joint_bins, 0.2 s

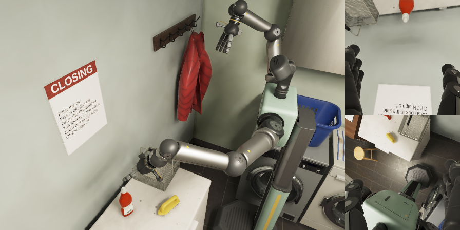R joints 168 17 -143 68 84 96 2, 403 -59 1729, 18 39 -90, 39 -87 -30, 126, tips 0 -75 145, 23 74 147, 0 74 147, -23 74 147. L joints 110 72 -85 55 -81 15 -33, 620 622 1356, 59 -22 -78, 33 94 -1, 126, tips 0 76 145, 23 -74 147, 0 -74 147, -23 -74 147. Torso joints 938. Camera 188 1278 2244, 29 -75 -59, -93 -37 1

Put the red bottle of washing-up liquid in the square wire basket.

127 129 131 128 125 130 127 255 128 128 128 128 128 128 128 128 128 128 128 128 128 127 130 127 126 127 127 255 128 128 128 128 128 128 128 128 128 128 128 128 122
